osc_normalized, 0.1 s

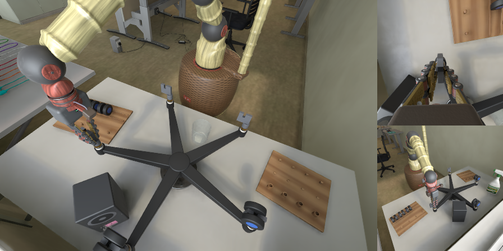R 766 79 177, 0 -1 -100, -95 -32 0, 21. Base. Camera 790 539 679, -48 -41 -78, -70 71 6

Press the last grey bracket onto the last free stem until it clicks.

[0.000, 0.000, 0.000, 0.000, 0.000, 0.000, 0.69, 0.000, 0.000, 0.000]
